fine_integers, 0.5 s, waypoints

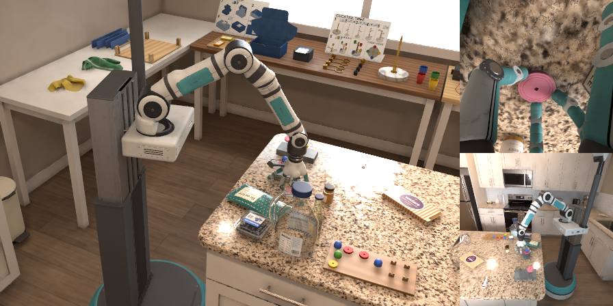R 604 105 14, 0 0 -100, 74 67 0, 47, tips 0 -32 146, 107 -35 134, 19 25 146, -18 25 146, -107 -35 134. Base. Camera 573 -1581 1204, -12 84 -52, 99 16 4
60368,10457,1398,12722,28714,-39,4716,0,-3213,14599,10681,-3488,13442,1862,2532,14570,-1847,2511,14582,-10731,-3478,13368,0,0,0

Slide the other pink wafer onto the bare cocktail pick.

60926,10586,5077,12735,28706,14,4514,0,-3012,14507,10533,-3410,13478,1868,2521,14545,-1778,2510,14575,-10766,-3471,13319,-6,-21,0
